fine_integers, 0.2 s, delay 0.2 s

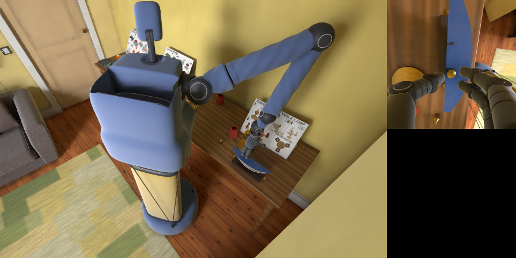R 141 -593 950, -2 1 -100, -86 51 3, 26, tips 0 -24 176, 15 24 178, -15 24 178. Base. Camera -738 -439 2082, 65 17 -74, 25 -97 0
14119,-59309,95027,15502,-27159,-352,2571,0,-2446,17625,1517,2387,17834,-1517,2364,17806,0,0,0

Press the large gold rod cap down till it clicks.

13899,-59218,95238,15512,-27205,-253,2614,0,-2431,17616,1517,2415,17832,-1517,2406,17812,6,3,6
